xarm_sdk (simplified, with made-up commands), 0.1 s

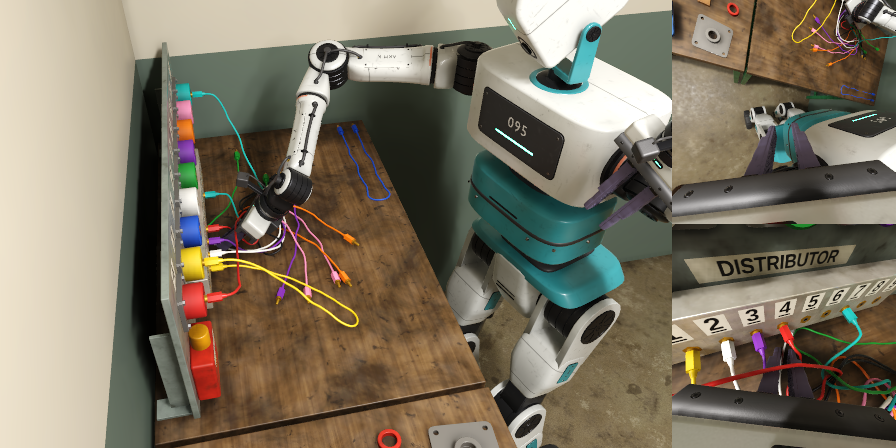R 614 -350 22, 47 -47 -75, -71 -70 0, 13. L 164 222 339, 3 -41 -91, 4 -91 41, 28. Base. Camera 896 660 953, -37 -66 -65, -87 49 0
right.set_servo_cartesian([614.2, -350.4, 21.6, 179.9, -41.8, -45.2])
right.set_gripper_position(84)
left.set_servo_cartesian([164.0, 221.7, 339.2, 155.8, -0.9, 2.8])
left.set_gripper_position(188)
base.move(0.0, 0.0, 0.0)

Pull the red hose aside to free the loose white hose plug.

right.set_servo_cartesian([614.6, -352.0, 19.6, 180.0, -41.7, -45.3])
right.set_gripper_position(0)
left.set_servo_cartesian([164.2, 221.2, 339.5, 155.9, -0.9, 2.8])
left.set_gripper_position(191)
